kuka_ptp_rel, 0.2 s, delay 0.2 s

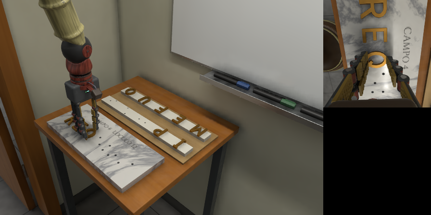R joints 2 37 32 94 -1 18 -76, 554 -22 49, -1 0 -100, 96 -27 -1, 39. Torso joints 318. Camera 16 -576 633, 73 38 -56, 48 -88 2

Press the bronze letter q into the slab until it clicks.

PTP_REL {A1 0.02, A2 -1.10, A3 -0.58, A4 0.35, A5 0.05, A6 1.32, A7 -0.07}
GRIP(38.8)
